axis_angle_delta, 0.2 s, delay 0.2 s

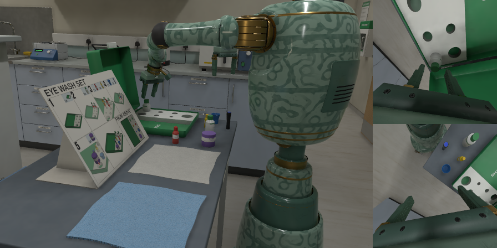R 412 -8 1052, 0 0 -100, 0 100 0, 110. L 644 261 929, 29 5 -95, -15 99 1, 50. Base. Camera -638 1033 1249, 75 -59 -30, -61 -79 3

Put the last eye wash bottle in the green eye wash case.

right position: 0.0 0.0 0.0; rotation: -0.31 -0.95 0.00 0.1
left position: -6.6 -1.4 1.4; rotation: -0.01 0.02 -1.00 22.8; gripper: 5.6
base: 0.0 0.0 0.0
